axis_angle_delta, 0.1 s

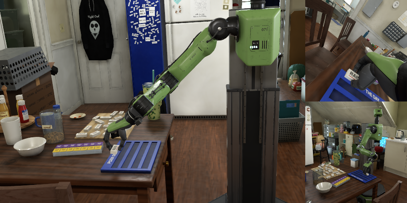R 416 -610 98, -5 -15 -99, 4 -99 15, 21, tips 15 29 124, 24 65 125, 6 65 125, -10 44 55. Base. Camera 1618 -203 653, -94 -18 -28, -17 98 -7

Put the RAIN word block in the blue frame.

position: -0.5 -0.5 -1.3; rotation: 0.00 -0.69 -0.72 0.6; gripper: 0.7; thumb: 0.1 1.3 -0.4; index: -0.1 -0.5 -0.1; middle: 0.0 -0.6 -0.2; ring: 0.0 0.0 0.0
base: 0.0 0.0 0.0
